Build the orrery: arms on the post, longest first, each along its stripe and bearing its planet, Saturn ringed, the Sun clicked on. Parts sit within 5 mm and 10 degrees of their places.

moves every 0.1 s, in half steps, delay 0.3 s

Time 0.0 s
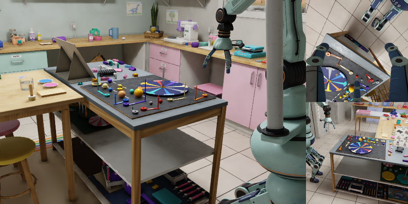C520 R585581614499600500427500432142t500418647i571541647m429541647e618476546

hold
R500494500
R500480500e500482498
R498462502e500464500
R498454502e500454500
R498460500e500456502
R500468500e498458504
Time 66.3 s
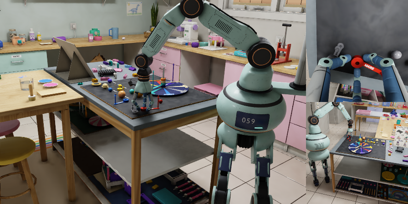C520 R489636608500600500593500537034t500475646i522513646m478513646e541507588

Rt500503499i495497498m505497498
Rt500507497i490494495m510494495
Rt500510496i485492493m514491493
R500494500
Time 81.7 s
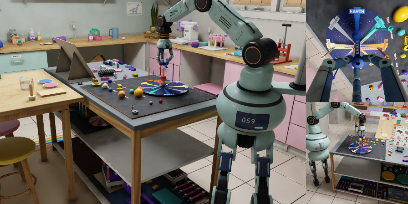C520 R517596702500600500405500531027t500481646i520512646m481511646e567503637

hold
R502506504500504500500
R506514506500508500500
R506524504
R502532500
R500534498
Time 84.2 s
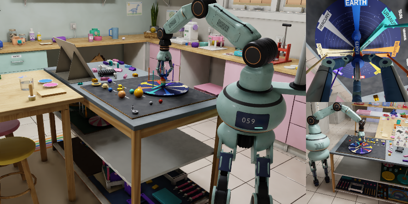C520 R518614702500600500406500535030t500479647i521512646m480511647e564511641

hold
hold
hold
R500482500
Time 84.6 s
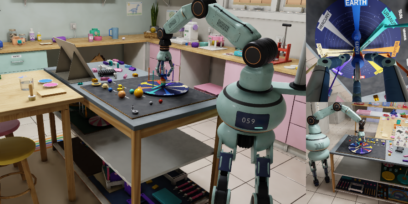C520 R518614702500600500406500535043t500471647i525515646m475515646e564511641

R500462500
R500442500
R500426500500498500500
R500408500500478500500
R500402500500456500500
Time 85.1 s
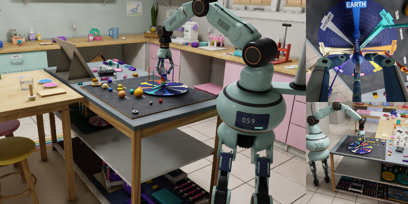C520 R518609702500600500406500535042t500471647i525515646m475515646e564509640

R500404500498444500500
R500412500498442498500
R500434502500456498500
R500452500500472500500
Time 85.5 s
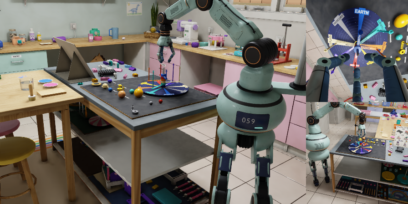C520 R518589702500600500401500513043t500471647i525515646m475515646e568501636

R500472500500486500500
R500482502
hold
hold
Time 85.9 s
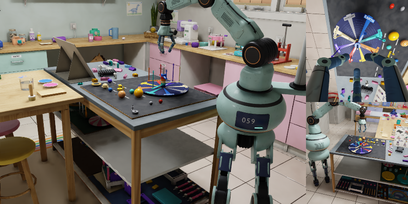C520 R518575702500600500401500484043t500471647i525515646m475515646e570497634

hold
B498501500
B491506500
B481514500
B471521499
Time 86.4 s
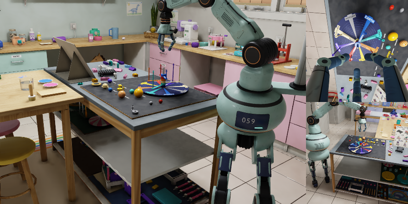C520 R518574702500600500401500484043t500471647i525515646m475515646e570497634

R506500504 B462526499
B456530500
B453533500
B452533499
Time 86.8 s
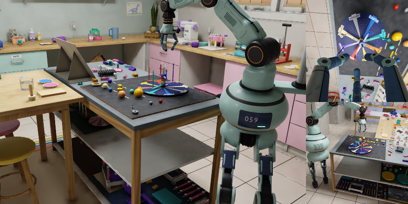C520 R525574708500600501401501484043t500471647i525515646m475515646e577497640

B453533499
B457530500
B463526500
B470521500
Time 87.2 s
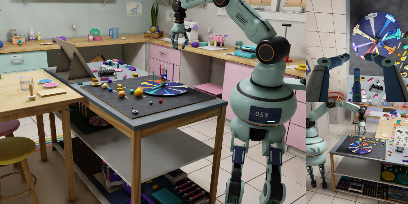C520 R546574727500600500401500484043t500471647i525515646m475515646e600497660

B479515500
B489508500
B494504500
B488505500
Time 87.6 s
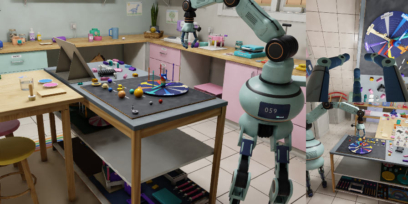C520 R560574739500600500401500484043t500471647i525515646m475515646e613497671

B475511500
B461518500
B451523500
B447525500
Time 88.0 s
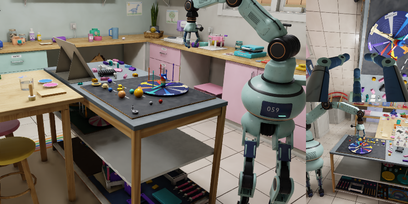C520 R562574741500600501401501484043t500471647i525515646m475515646e615497674

B446525500
B449523500
B455520500
B466516500
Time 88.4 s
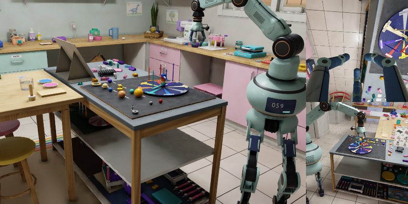C520 R576574759500600500401500484043t500471647i525515646m475515646e628497690

B479510500
B491504502
B493498510
B484495524
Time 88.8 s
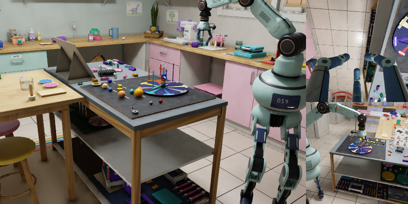C520 R590574776500600500401500484042t500471647i525515646m475515646e641497707

B471493540
R502504510498500500500 B460490553
B452488564
B448487569
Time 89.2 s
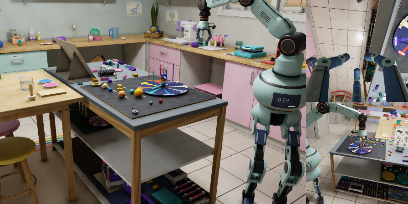C520 R585574776500600501402500479042t500471647i525515646m475515646e639497712

B449487568
B452488563
B458490557
R500500498 B467492546
